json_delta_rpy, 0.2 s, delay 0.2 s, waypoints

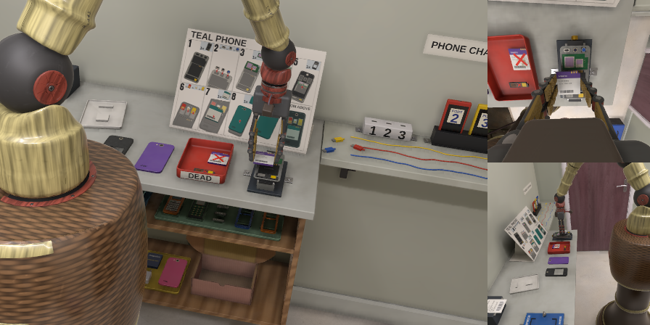R 549 -332 81, 1 0 -100, 6 -100 0, 51. Base. Camera -696 -459 831, 84 12 -53, 20 -98 9

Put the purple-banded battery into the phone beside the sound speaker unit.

{"arm": {"position": {"x": -3.9, "y": -18.0, "z": -14.7}, "rotation": {"roll": -0.3, "pitch": 0.3, "yaw": -1.0}, "grip": 0.32}, "base": {"forward": -0.1, "left": 0.1, "turn_left": 0.0}}
